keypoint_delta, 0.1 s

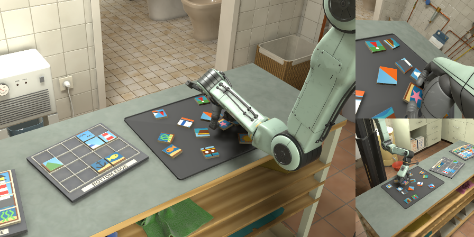R 193 864 1226, -3 100 4, 72 0 70, 25, tips 22 25 129, 22 86 131, 8 52 85, -13 48 75. Base. Camera 891, 2 57 82, 100 -4 0

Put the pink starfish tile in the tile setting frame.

R487485492513500507487500491t500509498i501492497m500500497r500500497 B500500500
